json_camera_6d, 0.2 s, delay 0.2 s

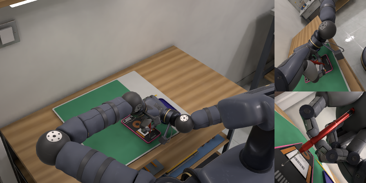R 3 75 1368, -52 8 85, -63 -71 -32, 0, tips 35 65 102, 20 42 63, 5 40 64, -10 38 59, -22 37 55. L 46 147 1265, -8 77 64, -67 43 -60, 0, tips 20 -34 106, 21 -53 108, 6 -45 62, -10 -43 56, -22 -42 51. Base. Camera 1796, 2 -75 -66
{"right": {"position": [0.003, 0.075, 1.368], "rotation": [-0.572, 0.704, -0.421, -0.633, -0.705, -0.320], "gripper": 0.000, "thumb": [0.035, 0.065, 0.102], "index": [0.020, 0.042, 0.063], "middle": [0.005, 0.040, 0.064], "ring": [-0.010, 0.038, 0.059], "little": [-0.022, 0.037, 0.055]}, "left": {"position": [0.046, 0.147, 1.265], "rotation": [0.736, 0.476, -0.482, -0.673, 0.433, -0.600], "gripper": 0.000, "thumb": [0.020, -0.034, 0.106], "index": [0.021, -0.053, 0.108], "middle": [0.006, -0.045, 0.062], "ring": [-0.010, -0.043, 0.056], "little": [-0.022, -0.042, 0.051]}, "base": [0.000, 0.000, 0.000]}

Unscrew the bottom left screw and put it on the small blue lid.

{"right": {"position": [0.003, 0.076, 1.368], "rotation": [-0.572, 0.704, -0.421, -0.633, -0.705, -0.319], "gripper": 0.000, "thumb": [0.035, 0.065, 0.102], "index": [0.020, 0.042, 0.064], "middle": [0.005, 0.040, 0.064], "ring": [-0.010, 0.038, 0.059], "little": [-0.022, 0.037, 0.055]}, "left": {"position": [0.044, 0.149, 1.265], "rotation": [0.877, 0.349, -0.331, -0.475, 0.524, -0.707], "gripper": 0.000, "thumb": [0.021, -0.039, 0.104], "index": [0.020, -0.047, 0.104], "middle": [0.007, -0.045, 0.063], "ring": [-0.010, -0.043, 0.057], "little": [-0.022, -0.042, 0.052]}, "base": [0.000, 0.000, 0.000]}
